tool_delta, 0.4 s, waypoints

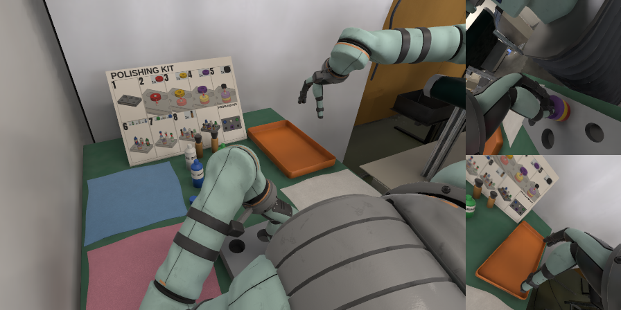R 215 322 683, 0 100 0, -30 0 95, 81, tips 13 -10 103, 18 89 104, 3 90 105. L 100 444 325, 1 100 0, -100 1 1, 16, tips 13 -25 104, 17 -52 105, 4 -55 105. Base. Camera 532, 0 58 82, 100 0 0

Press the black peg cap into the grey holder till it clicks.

R500500500 L500501502500500500486t503478492i499512495m500509496
